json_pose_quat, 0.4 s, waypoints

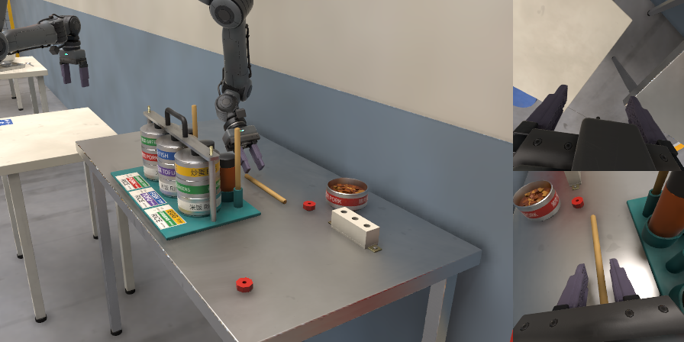R 172 -574 54, -33 -68 -66, -90 43 0, 36. L 257 296 179, 0 0 -100, 0 -100 0, 94. Base. Camera -940 -1313 583, 77 51 -38, 55 -84 0
{"right": {"position": [0.172, -0.574, 0.054], "rotation": [0.350, 0.484, -0.771, 0.221], "gripper": 0.036}, "left": {"position": [0.257, 0.296, 0.179], "rotation": [0.000, -1.000, 0.000, 0.000], "gripper": 0.094}, "base": [0.000, 0.000, 0.000]}

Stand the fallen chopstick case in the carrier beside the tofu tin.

{"right": {"position": [0.180, -0.557, 0.058], "rotation": [0.419, 0.462, -0.737, 0.260]}}
